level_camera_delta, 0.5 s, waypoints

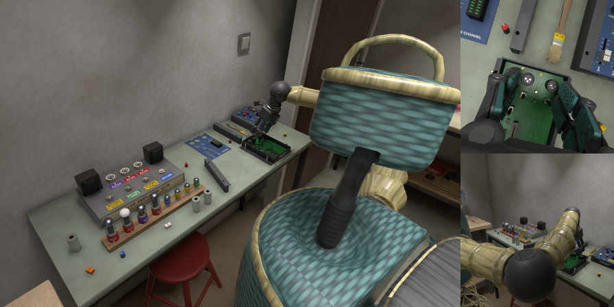R 172 656 1105, -24 94 23, 70 0 71, 60. Base. Camera 741, 3 59 81, 100 -5 0

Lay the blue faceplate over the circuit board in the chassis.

R318515486502499501492 B500500500
